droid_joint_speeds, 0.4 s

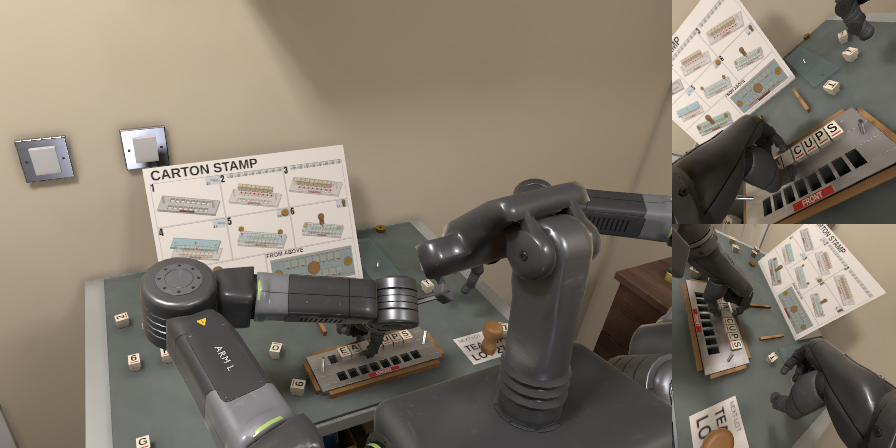R joints 143 64 -123 123 100 -51 16, 443 -201 110, 0 0 -100, 76 65 0, 18, tips 15 24 124, 15 70 125, 6 44 74, -10 40 66, -21 39 60. L joints 109 18 -95 124 58 -94 107, 420 -8 37, 4 -1 -100, -100 0 -4, 13, tips 15 -28 124, 15 -67 125, 6 -45 63, -10 -43 56, -22 -42 51. Torso joints 189. Base. Camera -206 332 723, 78 -34 -52, -38 -92 4

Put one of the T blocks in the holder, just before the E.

[0.01, 0.00, 0.01, 0.00, 0.01, -0.01, 0.00, 0.81, 0.000, 0.000, 0.000, 0.000, 0.000, 0.000, 0.000, 0.000, 0.000, 0.000, 0.000, 0.000, 0.000, 0.000, 0.000, 0.18, 0.11, 0.15, 0.01, 0.25, -0.03, -0.12, 0.83, 0.000, 0.000, 0.000, 0.000, -0.002, 0.000, 0.000, 0.003, 0.015, 0.000, 0.005, 0.011, 0.000, 0.005, 0.010, -0.002, 0.000, 0.000, 0.000]
